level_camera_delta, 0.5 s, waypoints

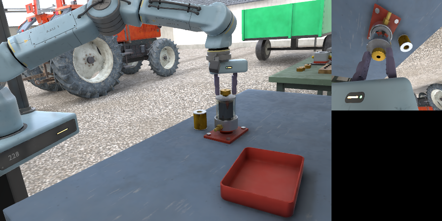R 143 183 738, -1 100 0, -100 -1 9, 37. Base. Camera 324, -3 30 95, 100 9 0

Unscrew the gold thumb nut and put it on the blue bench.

R511500514499620500499 B500500500
